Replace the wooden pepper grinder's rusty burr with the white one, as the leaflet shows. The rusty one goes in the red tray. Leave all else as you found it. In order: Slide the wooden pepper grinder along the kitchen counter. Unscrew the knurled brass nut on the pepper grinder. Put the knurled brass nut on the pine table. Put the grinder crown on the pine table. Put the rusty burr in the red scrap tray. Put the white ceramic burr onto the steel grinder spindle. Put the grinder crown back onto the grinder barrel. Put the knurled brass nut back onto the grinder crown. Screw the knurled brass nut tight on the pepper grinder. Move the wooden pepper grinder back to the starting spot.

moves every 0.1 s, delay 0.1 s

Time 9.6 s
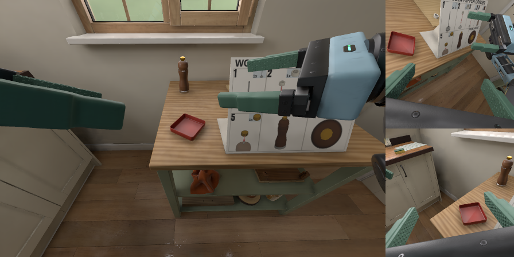C543 R517521303425532558557488581110e610560279 L474518280573552545565470430110e383544274

hold
R500498500 L500498500
R500493499e499495500 L500494499e499493498
R500487499e499489498 L500488499e498487495
R500482499e499484497 L500482499e497482494
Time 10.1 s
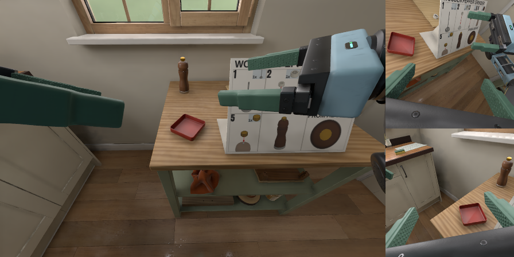C544 R517520303425532558557488581110e610560279 L474517280573552545565470430110e383544275

R500479499e498481498 L500478500e499478495
R500474500501500500500e497477499 L500474500501500500500e500475497
R500474500e498477499 L500475500e500476497
R500478500e499479498 L500478500e500479497
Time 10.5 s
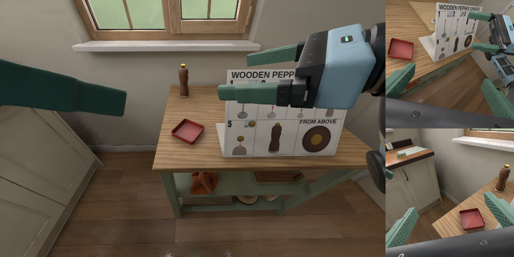C543 R517519306425531558557487581110e609561281 L474516282573552545565471430110e382543275

R500482500e500482497 L500481500e499482496
R500481500e500481497 L500481500e499481496
R500479500e499480498 L500480500e500480497
R500480500e499481498 L500481500e500481497
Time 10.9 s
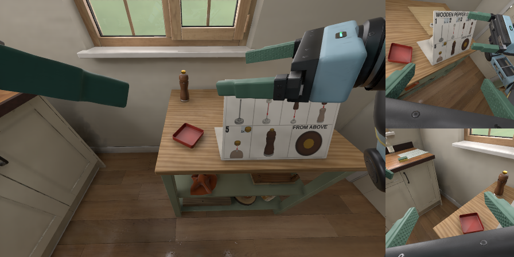C543 R517518308425531558557487581110e608560283 L474515285573551545565470430110e382543276

R500482500e500482497 L500482500e499482496
R500481500e500481497 L500481500e499481496
R500480500e500480497 L500479500e499479496
R500480500e500480497 L500480500e499480496
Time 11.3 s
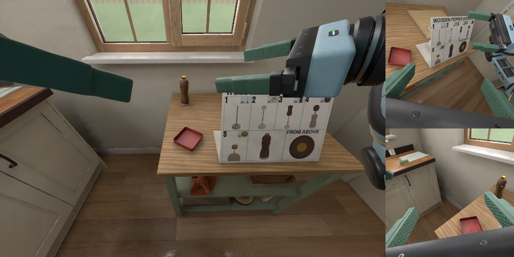C543 R516518310425531558557487581110e608561284 L474516287573551545565471430110e381543277

R500481500e500481496 L500481500e499481496
R500480500e500480496 L500480500e499480495
R500479500e500479496 L500479500e499479495
R500481500e501481495 L499482500e499481494
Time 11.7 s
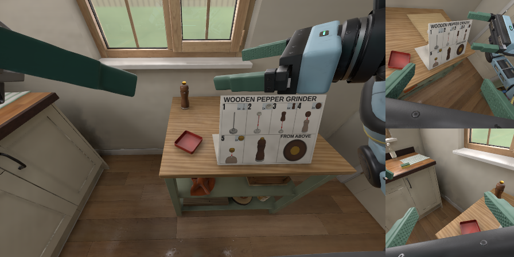C543 R516519313425531558557487581110e608561285 L474516290573551545565471430110e381544278

R500484500e501483493 L499484500e498483493
R500488501e502486491 L500487501e497486491
R500494502499500500500e502492492 L500493501499500500500e498491493
R500500502 L500499502e499498497
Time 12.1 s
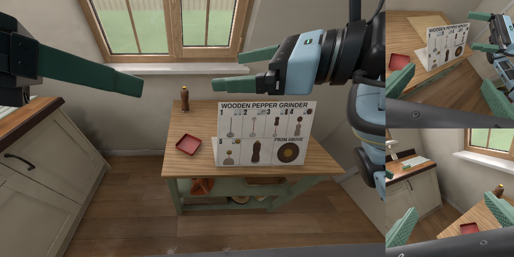C543 R516522318425531558557487581110e608564287 L474519294573551545565470430110e380546279

hold
L500500500
hold
hold
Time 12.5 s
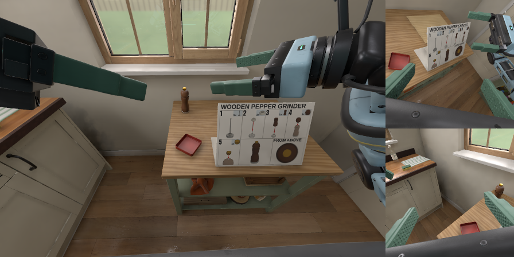C543 R516524318425532558557488581110e608564286 L474521295573552545565470430110e380547278

hold
B500501499
B501504497
B502506495
B503508493
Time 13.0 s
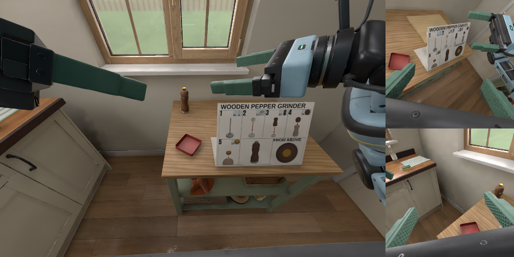C543 R516524318425532558557488581110e608564286 L474521295573552545565470430110e379547278

B503510491
B504513489
B504515487
B505516486
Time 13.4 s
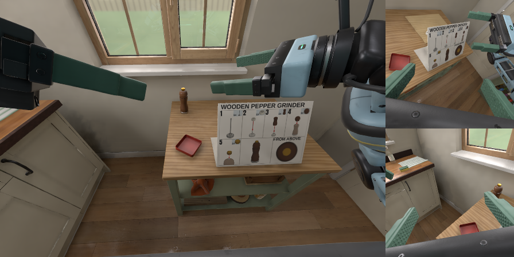C543 R516524318425532558557488581110e608564286 L474521295573552545565470430110e379547278

B506518484
B506520482
B506522481
B507524480
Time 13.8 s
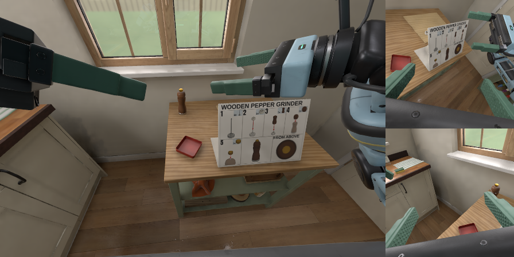C543 R516524318425532558557488581110e608564286 L474521295573552545565470430110e379547278

B508526478
B509527476
B510529474
B510530473
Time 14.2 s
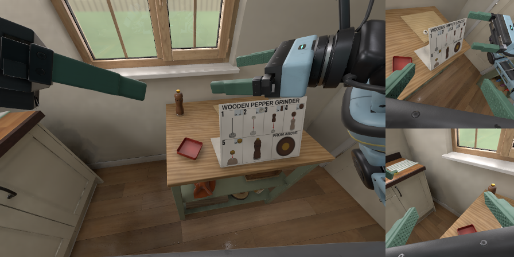C543 R516524318425532558557488581110e608564286 L474521295573552545565470430110e380547279

B510532473
B510533472
B511534470
B511535469
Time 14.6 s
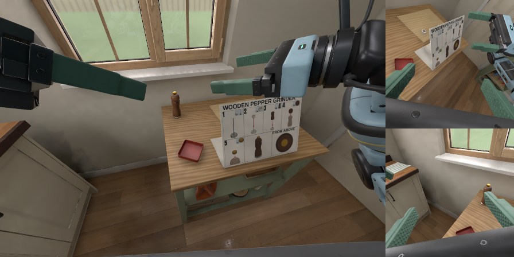C543 R516524318425532558557488581110e608564286 L474520295573552545565470430110e380547279

B512536468
B512537468
B512538467
B512538466
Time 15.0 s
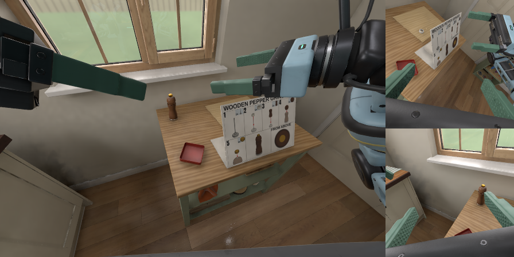C543 R516524318425532558557488581110e608564286 L474520295573552545565470430110e380547279

B513539466
B513539466
B513540466
B513540465
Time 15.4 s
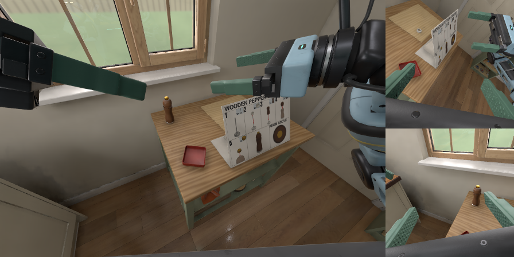C543 R516524318425532558557488581110e608564286 L474520295573552545565470430110e380547279

R500500500 B512539465
B512539466
B513539466
B513539466
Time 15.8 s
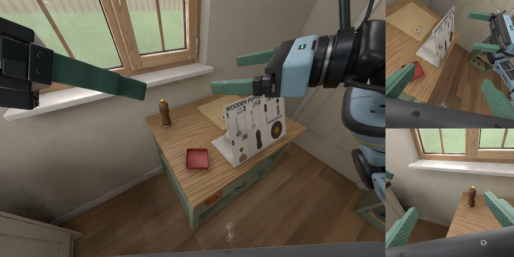C543 R516524318425532558557488581110e608564286 L474520295573552545565470430110e380547279

B512539466
B512538467
B512537468
B512536469
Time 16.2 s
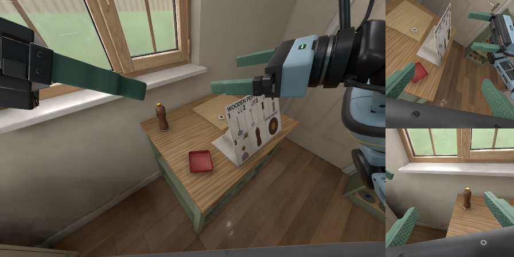C543 R516524318425532558557488581110e609564286 L474520295573552545565470430110e380547279

B511535469
B511534470
B511533471
B510532472
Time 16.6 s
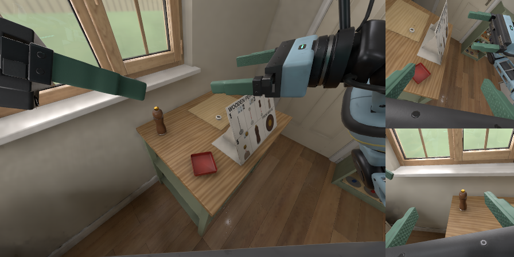C543 R516524318425532558557488581110e609564286 L474520295573552545565470430110e380547278

B509530473
B509529475
B509528476
B508526478
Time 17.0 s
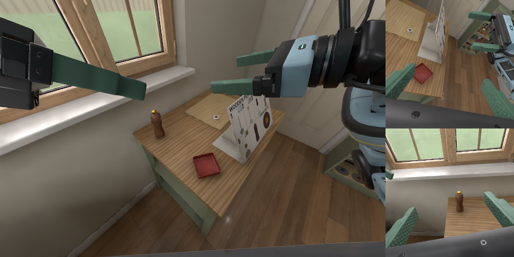C543 R516524318425532558557488581110e608564286 L474520295573552545565470430110e380547279

B508524479
B507522481
B506520482
B505518484
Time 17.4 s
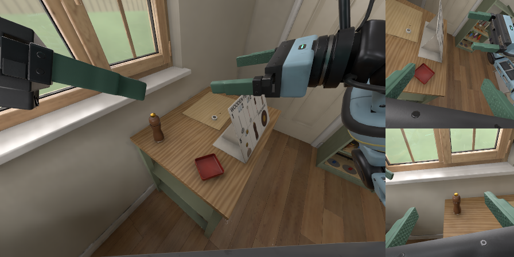C543 R516524318425532558557488581110e609564286 L474520295573552545565470430110e380547278

B505517485
B505515487
B504512489
B503510491
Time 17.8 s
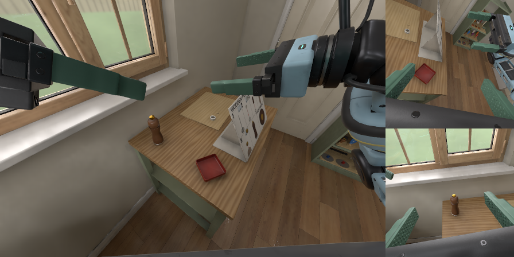C543 R516524318425532558557488581110e609564286 L474520295573552545565470430110e380547279

B502508493
B502506495
B501504497
hold
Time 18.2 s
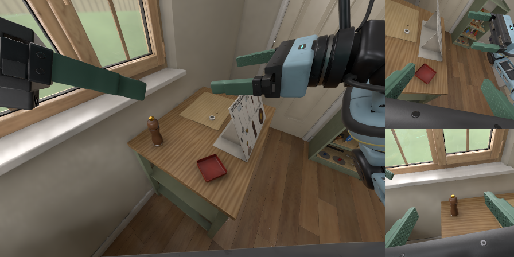C543 R516524318425532558557488581110e609564286 L474520295573552545565470430110e380547279

hold
hold
R495509507504498500500 L500502509507505507497
R487520515508495501497 L500505519514511515492
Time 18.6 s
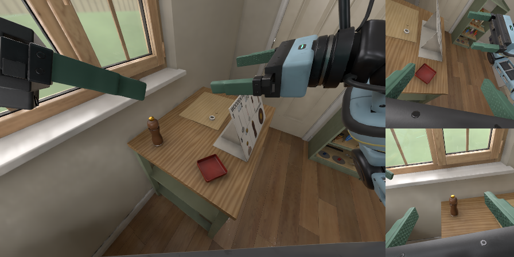C543 R516524318425532558557488581110e608564286 L474520295573552545565470430110e379547279

R482529522511493501500 L500507529519516522500
R480535526514492501500 L500508534523520526494
R478537527515491502500 L500508536524523528500
R477537527516492502496 L500508536523524528495
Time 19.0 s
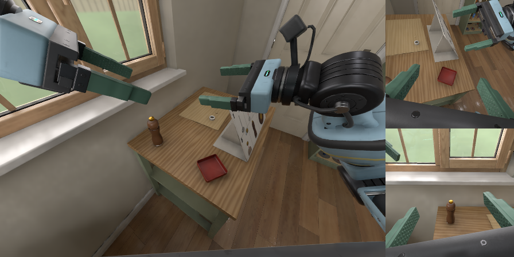C543 R509535327419522554549475583107e606577282 L474523306566561545550510414096e384545282

R477538527516493502500 L500508536522526528500
R477539525516493503500 L500509535521527529495
R476538523516493503500 L501510533520527528500
R475538520515494503495 L502512531518528527494
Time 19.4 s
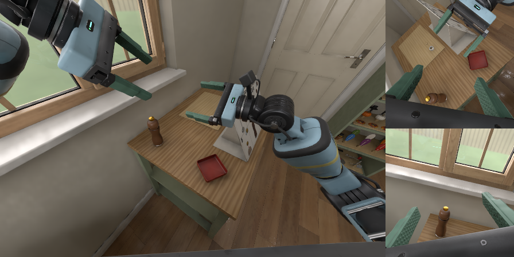C543 R499552339412508548540456581103e601590277 L474527322554572544501551414086e390542287

R475540519505499501500 L503513529517530527500
R474543519493504500500 L504516528515531527494
R472544516485507499500 L507520527511529526500
R471546514480509499496 L510526526506527524493
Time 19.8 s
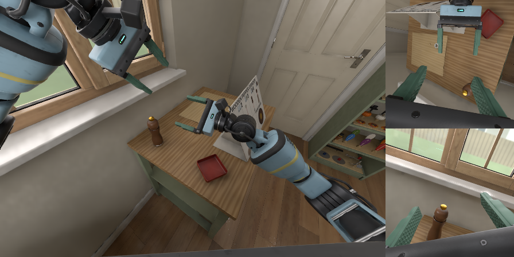C543 R488570348411502546539451578098e592596277 L475533336542581542444559442074e397538290

R471545512479511499500 L514532524500523521500
R471545510479512500500 L517539522496520518493
R471545509479513500500 L520543517494518516500
R472545509480514500496 L522545513493517515494
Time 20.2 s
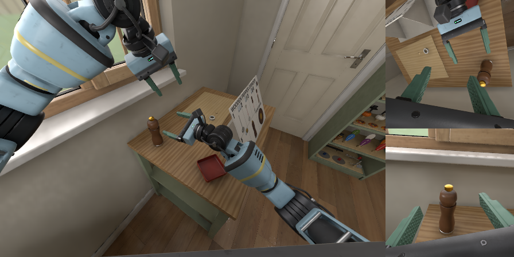C543 R475591353419518555551476583094e572607273 L481547347527591531412536470060e410536295

R474541509482513501500 L523545510492517513500
R477536509485511501500 L522545509491517512494
R482527511491507501500 L522544509491516512500
R486520511 L522542509492516511497
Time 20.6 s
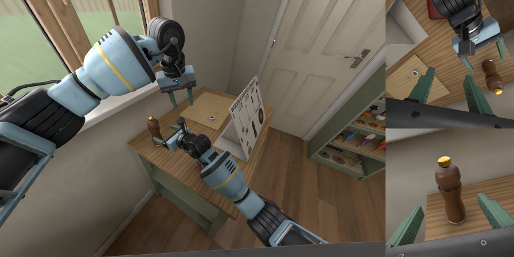C543 R463609357429532562565498576090e551612267 L491567352513598513401514492048e427539299

R493511508 L518534507493514508500
R498503502500501499500 L513524505494510506500
L507513503497505503500
hold
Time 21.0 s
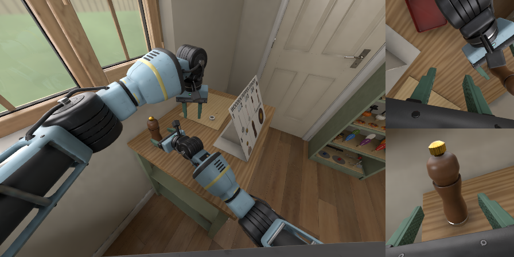C543 R459614360430534563567500574090e546611268 L499582355501600500401501511045e447541298

hold
hold
R494506507500500500492
R489510513500500500484
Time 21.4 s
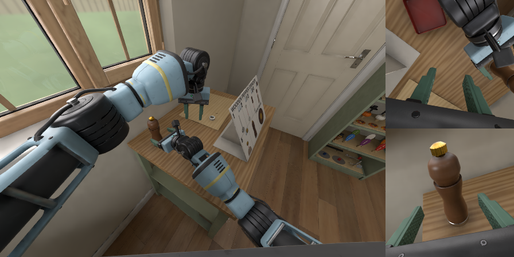C543 R459614360431534563567500574090e546611267 L500583355500600500401500513045e449541298

R486510515
R486509514500500500494
R487508512
R488507511500500500494
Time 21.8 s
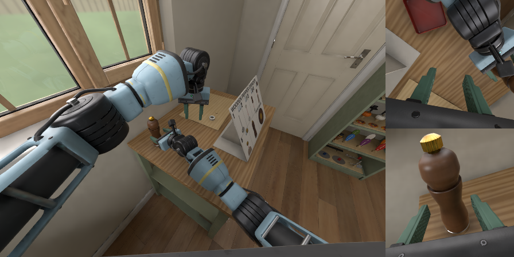C543 R453619366431534563567500574068e541606272 L500583355500600500401500512045e449541298

R488506511
R489505510
R494503506
R498501502
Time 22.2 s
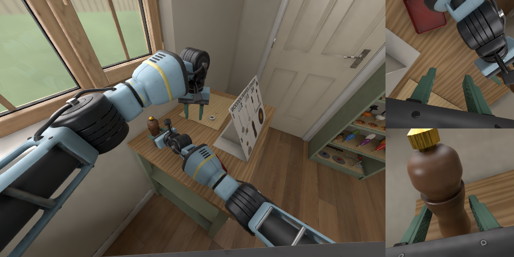C543 R448621371431534563567500574062e536599277 L500583355500600500401500512045e449541298

hold
R500500500500500500460
R500500500500500500460
R500500500500500500460
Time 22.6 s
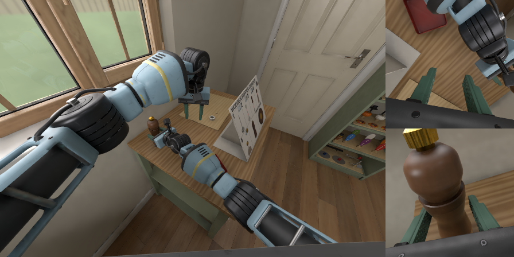C543 R448622371431534563567500574054e535599277 L500583355500600500401500512045e449541298

R501500500500500500490
R501499500500500500490
R501493500500500500490
R501487500
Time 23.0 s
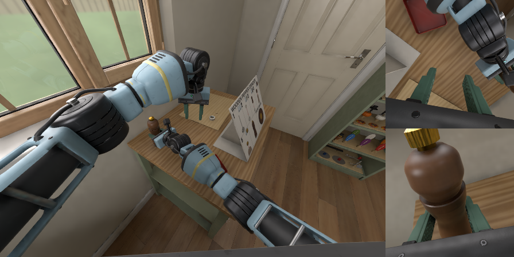C543 R448622371431534563567500574046e535599277 L500583355500600500401500512045e449541298

R499486500500500501500
R499491500
hold
R500497500
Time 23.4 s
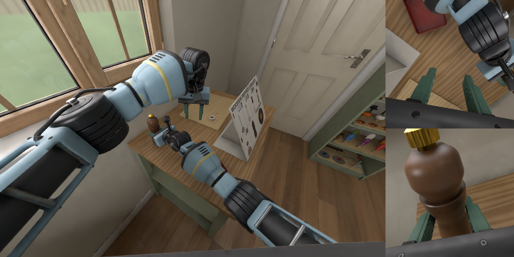C543 R448618371431535563567500574046e535599277 L500583355500600500401500512045e449541298

hold
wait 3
R499498499
hold
R500498499
